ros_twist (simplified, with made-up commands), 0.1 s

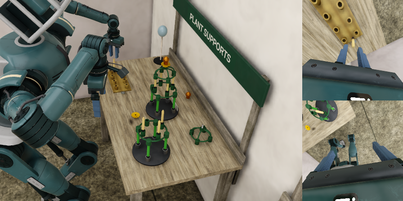R 300 -198 1061, 0 0 -100, 0 -100 0, 110. L 255 593 764, -1 0 -100, -89 46 1, 28. Base. Camera 454 -1026 1740, 1 78 -63, 100 1 4

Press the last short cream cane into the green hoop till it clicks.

right_twist: {linear: {x: 0.000, y: 0.000, z: 0.000}, angular: {x: 0.00, y: 0.00, z: 0.00}}
right_gripper: {position: 0.110}
left_twist: {linear: {x: -0.005, y: 0.008, z: -0.097}, angular: {x: 0.00, y: 0.00, z: 0.00}}
left_gripper: {position: 0.028}
cmd_vel: {linear: {x: 0.000, y: 0.000}, angular: {z: 0.00}}
